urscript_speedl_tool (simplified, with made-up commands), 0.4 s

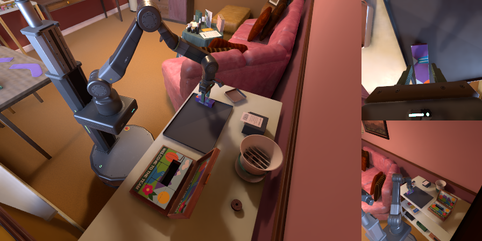R 151 719 808, 0 100 0, -58 0 -81, 50. Base. Camera 768, 0 76 65, 100 0 0

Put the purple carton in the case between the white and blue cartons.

speedl(in_tool([0.000, 0.000, 0.007, 0.00, 0.00, 0.00]), a=5)
rq_move(139)
set_base([0.000, 0.000, 0.000])
